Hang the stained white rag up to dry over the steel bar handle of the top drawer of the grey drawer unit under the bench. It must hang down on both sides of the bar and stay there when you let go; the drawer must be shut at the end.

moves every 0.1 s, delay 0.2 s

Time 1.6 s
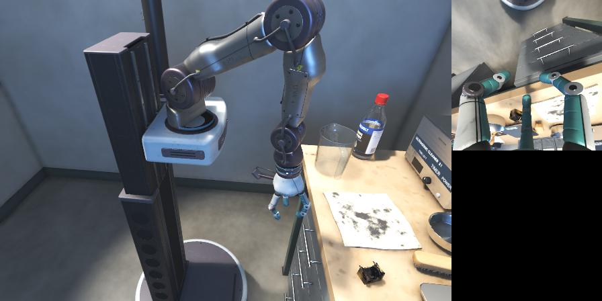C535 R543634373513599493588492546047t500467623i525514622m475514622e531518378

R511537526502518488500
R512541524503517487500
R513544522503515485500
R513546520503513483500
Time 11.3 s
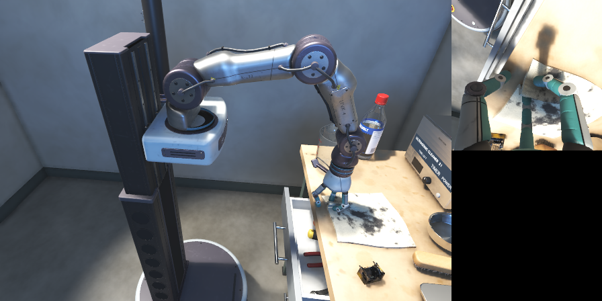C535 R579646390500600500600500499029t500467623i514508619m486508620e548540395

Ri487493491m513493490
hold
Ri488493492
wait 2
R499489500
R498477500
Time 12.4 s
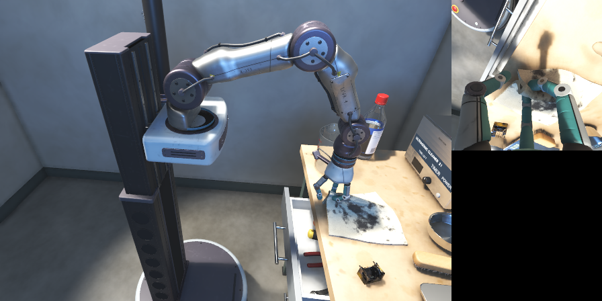C535 R578635390500600500600500500021t500467623i508505616m492505617e546533395

R490444497500486500500
R490444496500484501500m512493491
R489444496500483501500
R487445496500482501500
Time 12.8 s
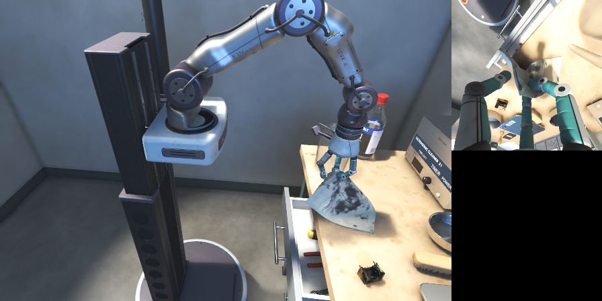C535 R575613389501600500599499516021t500467623i508505616m492505617e537516396

R480452496500481500500m512493491
R471463495500481500500
R459483495500482500500
R451503495500485501500m512493491
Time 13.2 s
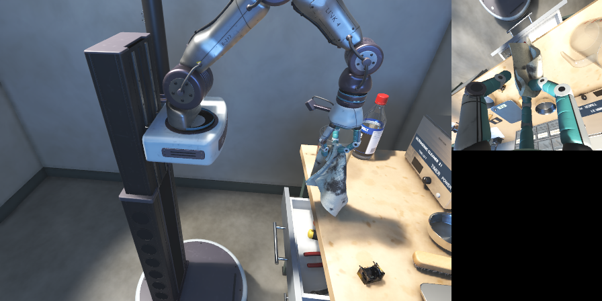C535 R569592388501600500591500540021t500467623i508505617m492504617e525503398

R448518496500487501500
R450527496500489501500
R457536497500489501500
R466543498500488501500m512493491
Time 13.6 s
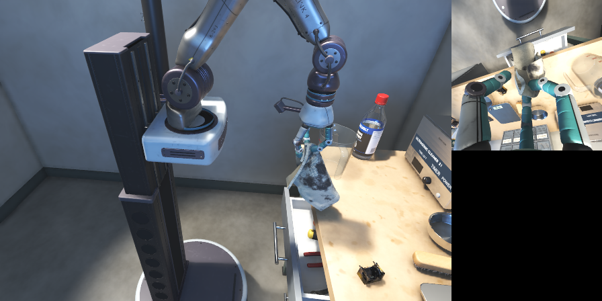C535 R550594386500600500581500558020t500467623i508505617m493504617e513495398

R477549499500487500500
R485553499500487500500
R490554499500487500500
R492552499500488500500
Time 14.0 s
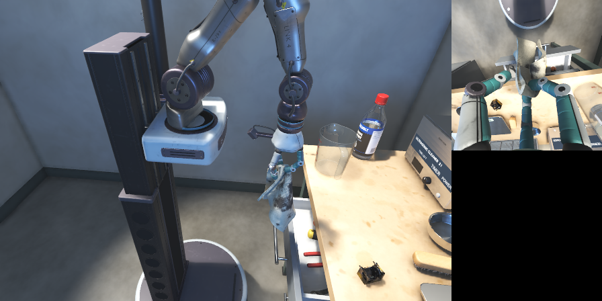C535 R538612386500600500570500571020t500467623i508505617m493504617e517499393

R493546500500489500500
R493539500500491500500m512493491
R495531500500492500500
R496525500500494499500
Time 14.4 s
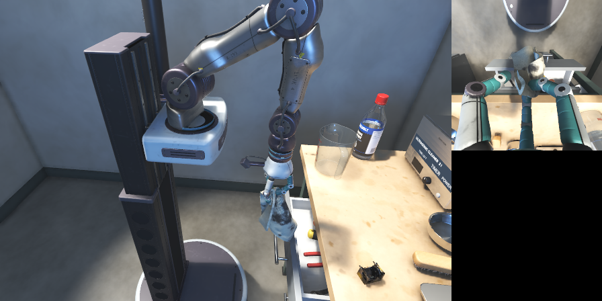C535 R535632386500600500558500582020t500467623i508505617m493504617e532515386

R497514500
R498505500500499500500
hold
hold
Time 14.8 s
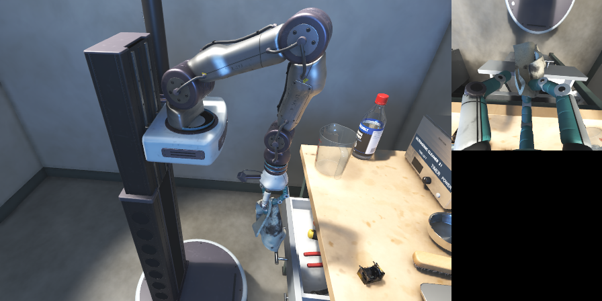C535 R533640386500600500552500585020t500467623i508505617m493504616e538526383

hold
hold
hold
hold
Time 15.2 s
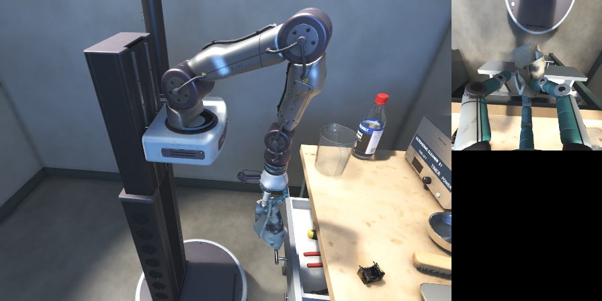C535 R533640386500600500552500586020t500467623i508505617m493504616e538526383

hold
hold
hold
hold
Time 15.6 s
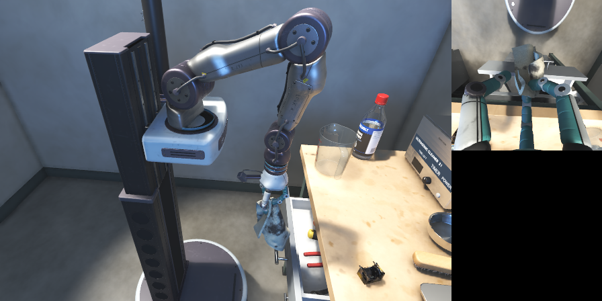C535 R533640386500600500552500585020t500467623i508505617m493504616e538526383

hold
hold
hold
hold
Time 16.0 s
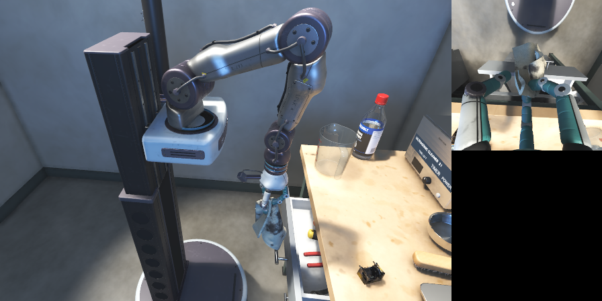C535 R533640386500600500552500585020t500467623i508505617m493504616e538526383

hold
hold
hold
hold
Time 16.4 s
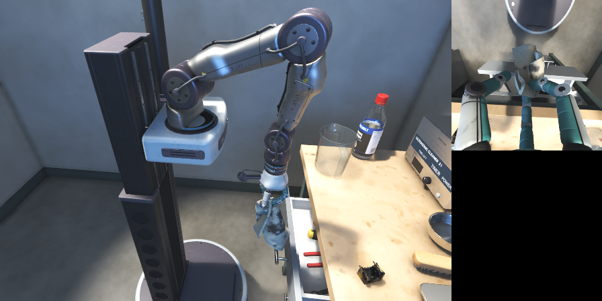C535 R533640386500600500552500585020t500467623i508505617m493504616e538526383

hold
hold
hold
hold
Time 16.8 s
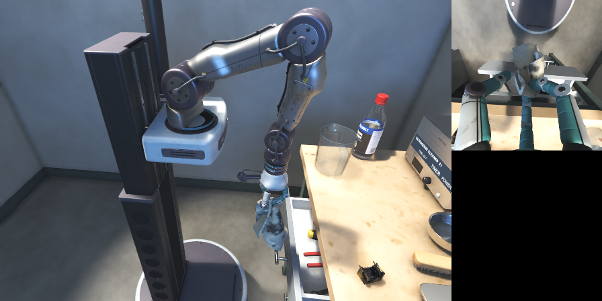C535 R533640386500600500552500585020t500467623i508505617m493504616e538526383

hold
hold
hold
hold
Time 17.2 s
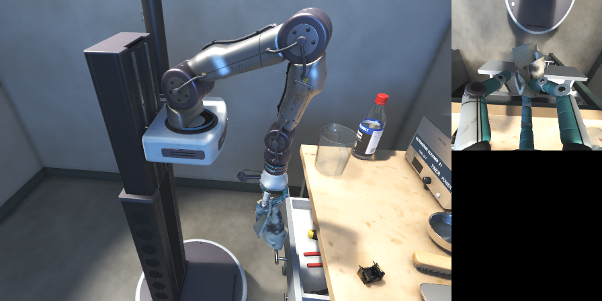C535 R533640386500600500552500585020t500467623i508505617m493504616e538526383

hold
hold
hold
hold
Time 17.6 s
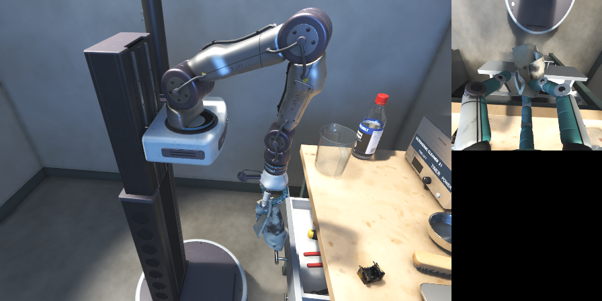C535 R533640386500600500552500585020t500467623i508505617m493504616e538526383

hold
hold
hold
R507505497500498499500
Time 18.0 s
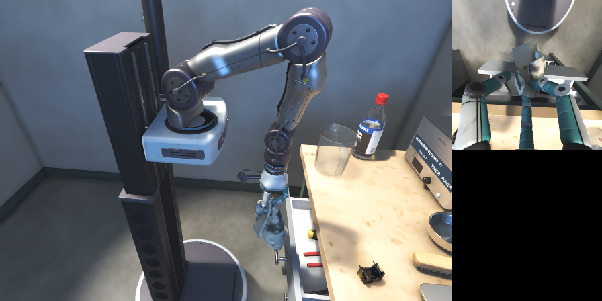C535 R533640386500600500552500585020t500467623i508505617m493504616e538526383

R514511496499497498500
R519514495499496497500
R520513494499496497500
R520511493498496496500
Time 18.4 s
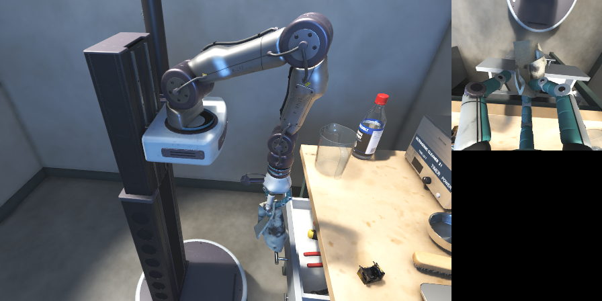C535 R537643385501600499550500587020t500467623i508505617m493504616e539528383

R520510494498497496500
R520509494498497495500
R520509494498498495500
R521508493498499495500
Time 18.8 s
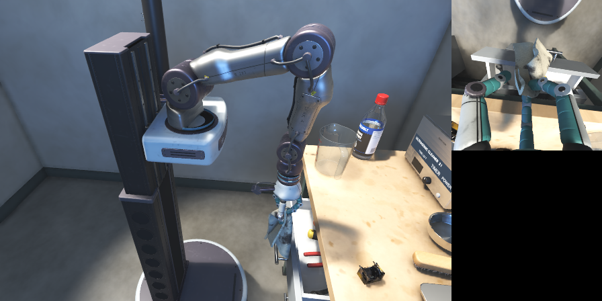C535 R545648383506600498545499589020t500467623i508505617m493504617e542533383

R520507494498500495500
R513504496
hold
hold
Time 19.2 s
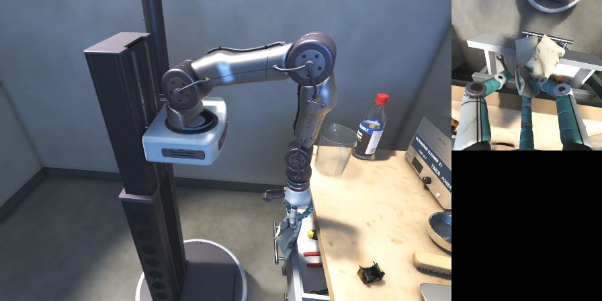C535 R554651380513599495544499590020t500467623i508505617m493504617e543537383

hold
hold
hold
hold
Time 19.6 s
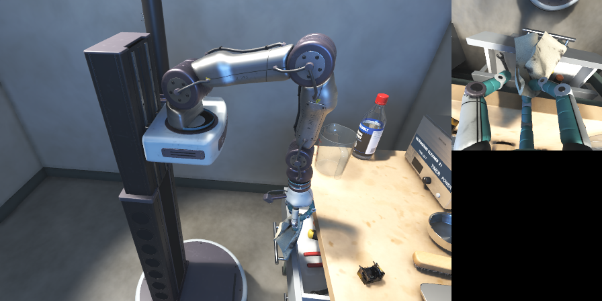C535 R554651380513599495544499590020t500467623i508505617m493504617e543537384

hold
hold
hold
hold
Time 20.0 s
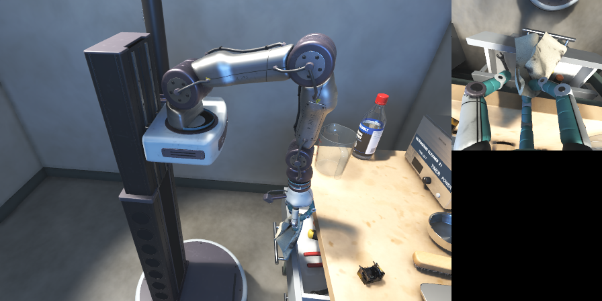C535 R554651380513599495544499590020t500467623i508505617m493504617e543537384

hold
hold
R500501493499507496500
R499503486498513491500
R499504482498517489500
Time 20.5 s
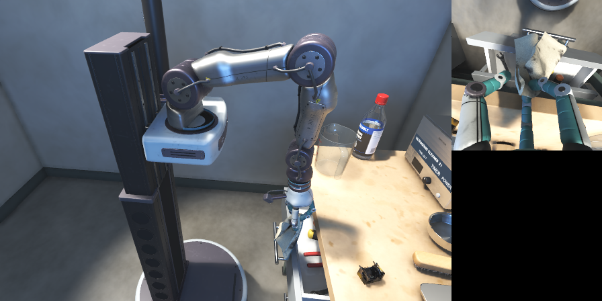C535 R555651380514599494546498589020t500467623i508505617m493504617e543537383

R498504482498517488500
R498505482499517488500
R498506484499516489500
R496511492499510492500
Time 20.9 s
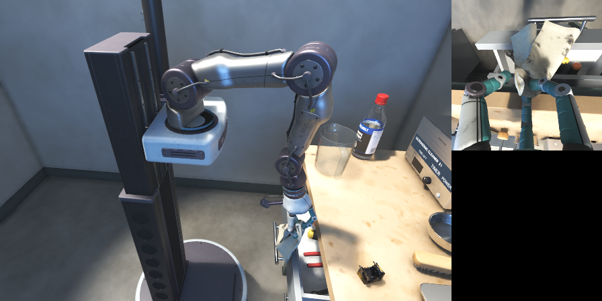C535 R555653374526596488563493577020t500467623i508505616m493504617e543540379

R494515503
R493517511499497499500
R493516515499492502500
R493515517499488504500
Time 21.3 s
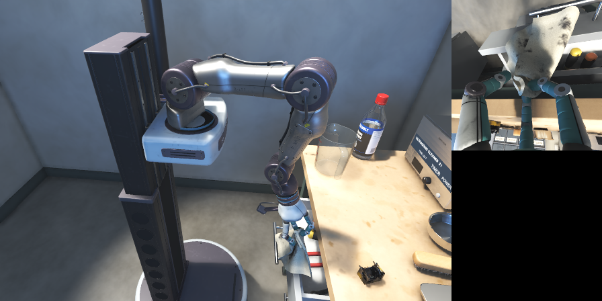C535 R553658372533593484571487570020t500467623i508505616m493504617e543547376

R494514517498486505500
R497509512499490503500
hold
hold
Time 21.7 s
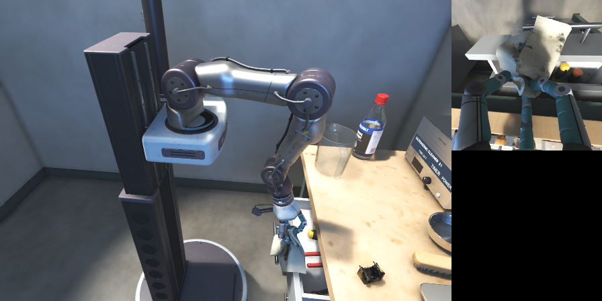C535 R551664378531594487559492581020t500467623i508505616m493504617e545553379

hold
hold
hold
hold
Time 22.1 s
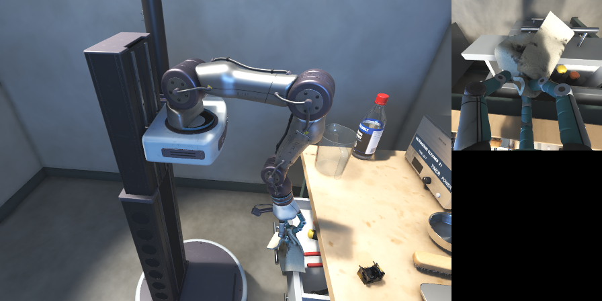C535 R551664379531594487558492581020t500467623i508505617m493504617e546554380

R500499500
hold
hold
hold
R501491506501496504500
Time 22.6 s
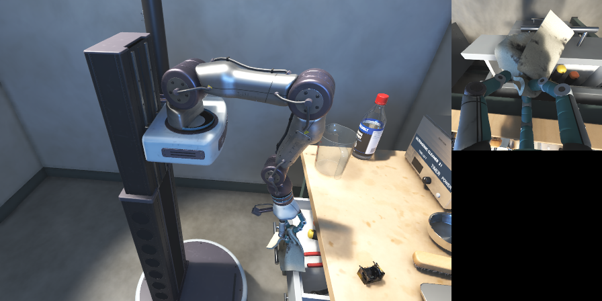C535 R551664379531594487558492581020t500467623i508505617m493504617e546554380

R502482512502492508500
R503477517503490511500
R503479519503488511500
R504482522503487511500
R504485522502486510500
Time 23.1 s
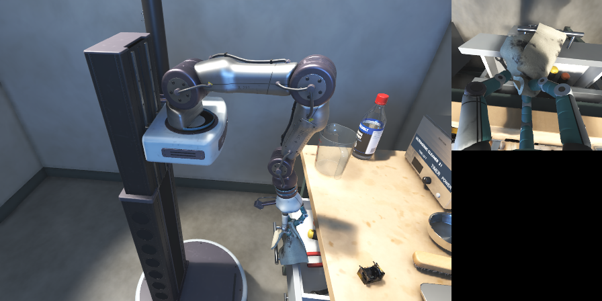C535 R552658383523597492551495586020t500467623i508505617m493504617e546546384

R503491515501491507500i488493491
R501496506501496503500
Rm512493490
hold
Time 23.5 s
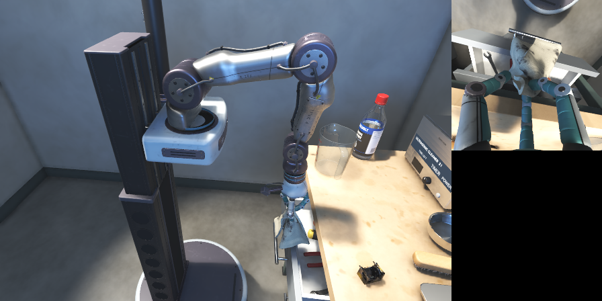C535 R553653391510599497536499593020t500467623i508505617m493504617e546538392

hold
Ri488493492m512493491
hold
hold
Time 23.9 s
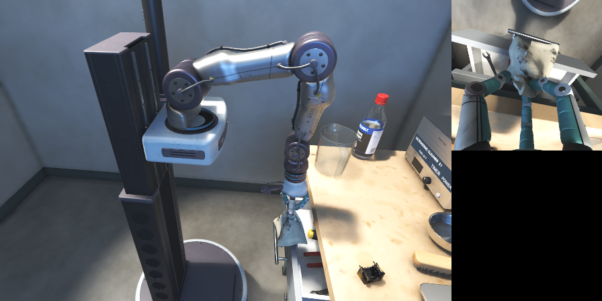C535 R553652391510599498536499593020t500467623i508505617m493504616e546538392

hold
hold
hold
hold
